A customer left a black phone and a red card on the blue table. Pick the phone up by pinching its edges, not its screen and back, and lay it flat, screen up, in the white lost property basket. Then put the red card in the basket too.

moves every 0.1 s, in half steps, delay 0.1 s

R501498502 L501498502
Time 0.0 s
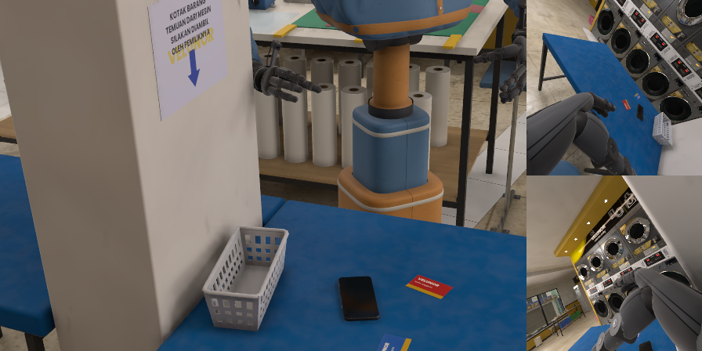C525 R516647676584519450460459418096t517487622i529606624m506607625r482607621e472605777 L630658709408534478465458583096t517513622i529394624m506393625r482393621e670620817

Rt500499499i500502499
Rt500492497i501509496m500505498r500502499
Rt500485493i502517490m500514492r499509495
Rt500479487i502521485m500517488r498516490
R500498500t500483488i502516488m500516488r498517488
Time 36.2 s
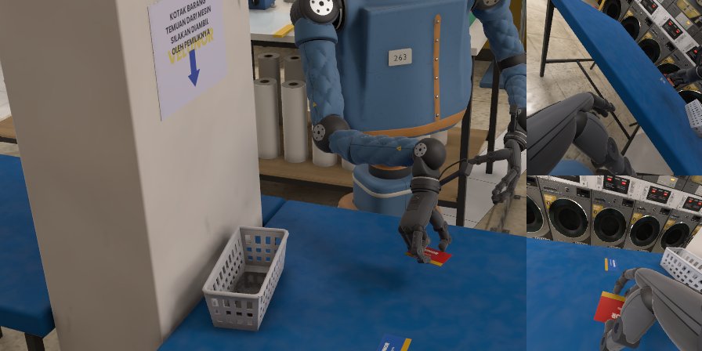C525 R574719600530591472424505435029t518516608i527578609m506544565r487542558e530684692 L631728709408534478465458583096t517513622i529394624m506393625r482393621e678686815

R475476484502494503500e504496495
R467470480503494505500e505494493
R457464474503492505500e503492489
R447462473506490506500e502490487
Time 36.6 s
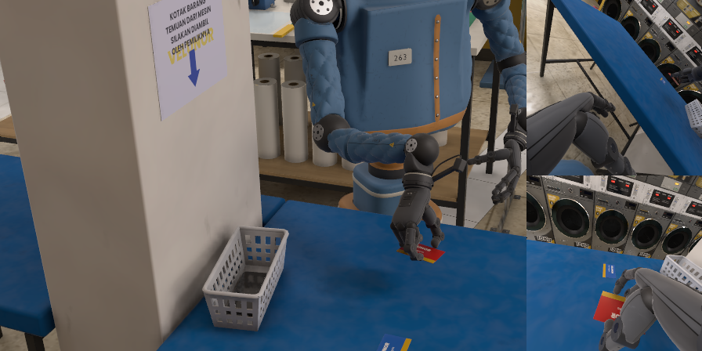C525 R568714596528593476427504432029t519516608i527578609m506545565r487542558e530683691 L631728709408534478465458583096t517513622i529394624m506393625r482393621e678686815

R435456471507490508500e502488487
R424456472505490509500e502488487
R414456476505488509500e499488487
R405458479506486510500e498488485
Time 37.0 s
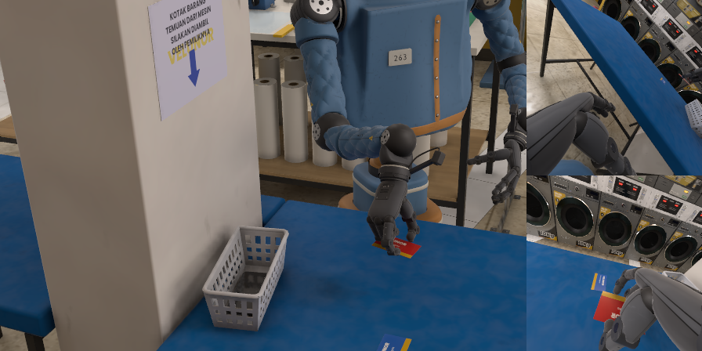C525 R553705590525595482433504426029t519515608i527578609m506545565r487542558e530681688 L631728709408534478465458583096t517513622i529394624m506393625r482393621e678686815

R396462484507486512500e498488485
R389468492505486513500e497488488
R384474500505486513500e495490491
R382482508505488513500e495492491
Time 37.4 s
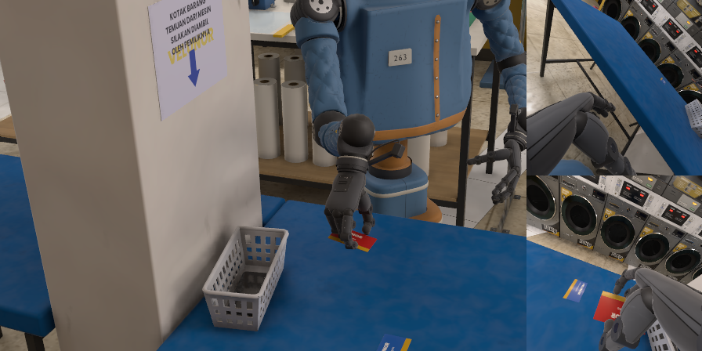C525 R530698587518598489441502419029t519515608i527578609m506545565r487542558e529678686 L631728709408534478465458583096t517513622i529394624m506393625r482393621e678686815

R384490516505488513500e494496494
R389496525505486513500e495498496
R395502530505488513500e497500499
R404508534503490512500e498500501
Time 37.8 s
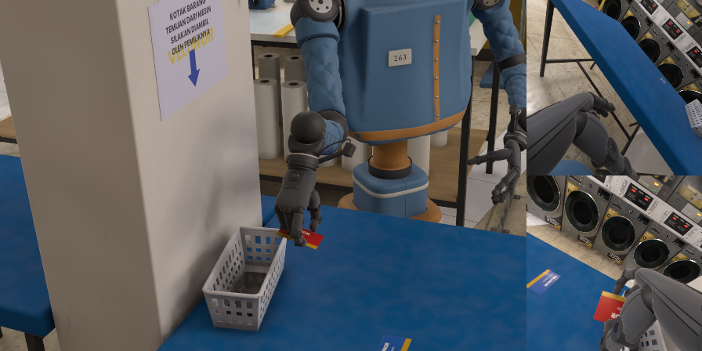C525 R504696591510599495449501414029t519515608i527578609m506545565r487542558e528678685 L631728708408534478465458583096t517513622i529394624m506393625r482393621e678686815

R416512535503490512500e499502503
R429516537503490510500e499502503
R439514535502492508500e501502502
R451512531502494508500e501502502
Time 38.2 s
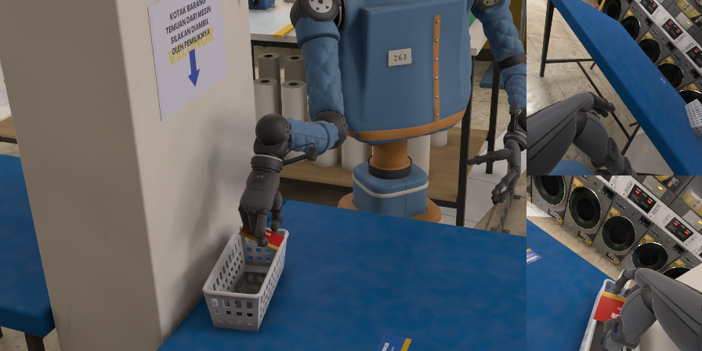C525 R486700598503600497456499410029t519515608i527578609m506545565r487542558e528678685 L631728709408534478465458583096t517513622i529394624m506393625r482393621e678686815

R462510526501496506500e501502502
R474508519502496503500e500502500
R486504512
R494500506
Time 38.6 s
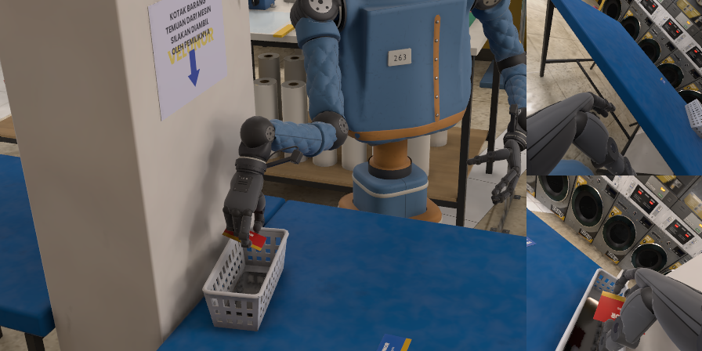C525 R478703603500600499459499409029t519515608i527578609m506545565r487542558e528679686 L631728709408534478465458583096t517513622i529394624m506393625r482393621e678686815

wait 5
R501496502
hold
hold
R505518501
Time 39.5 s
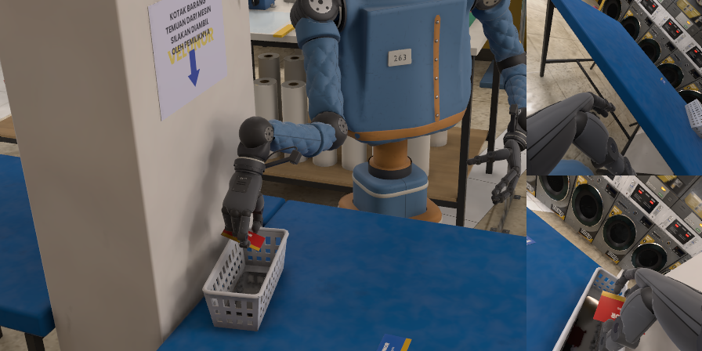C525 R478703603500600499459499409029t519515608i527578609m506545565r487542558e528679686 L631728709408534478465458583096t517513622i529394624m506393625r482393621e678686815

R510542501
R507560500
R501566502
R499564503
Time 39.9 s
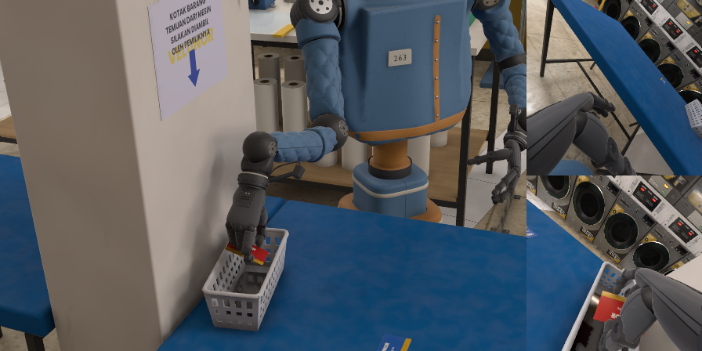C525 R479713603500600499459499409029t519515608i527578609m506545565r487542558e528681688 L631728709408534478465458583096t517513622i529394624m506393625r482393621e678686815

R499560503
R501552502
R499546503
R499538503
